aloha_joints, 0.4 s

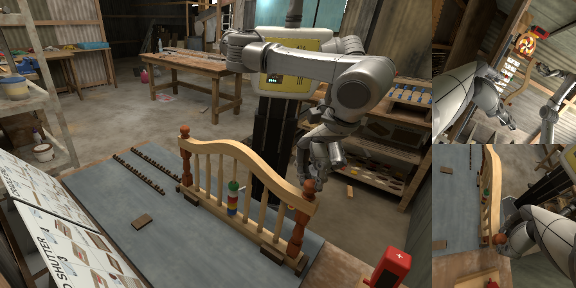R joints 95 11 -75 50 103 -104 -145, 706 47 1060, 31 13 -94, -86 -38 -34, 26, tips 15 29 134, 26 72 136, 7 70 135, -11 44 64. L joints -40 10 -5 101 143 -62 18, 260 139 834, 32 -56 77, -84 22 50, 104, tips 9 10 133, 25 -112 135, 6 -113 135, -11 -113 131. Torso joints 770. Base. Camera 1168 -89 1395, -85 -17 -49, -20 98 2
[-0.691, 0.173, -0.095, 1.761, 2.493, -1.075, 0.306, 1.00, 0.009, 0.010, 0.133, 0.025, -0.112, 0.135, 0.006, -0.113, 0.135, -0.011, -0.113, 0.131, 1.659, 0.191, -1.307, 0.869, 1.803, -1.817, -2.536, 0.25, 0.015, 0.029, 0.134, 0.026, 0.072, 0.136, 0.007, 0.070, 0.135, -0.011, 0.044, 0.064, 0.770, 0.000, 0.000, 0.000]

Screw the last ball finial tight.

[-0.690, 0.173, -0.095, 1.760, 2.492, -1.075, 0.305, 1.00, 0.009, 0.010, 0.133, 0.025, -0.112, 0.135, 0.006, -0.113, 0.135, -0.011, -0.113, 0.131, 1.639, 0.235, -1.267, 0.870, 1.902, -1.634, -1.695, 0.10, 0.015, 0.040, 0.131, 0.025, 0.065, 0.134, 0.007, 0.065, 0.133, -0.011, 0.045, 0.060, 0.771, 0.000, 0.000, 0.000]
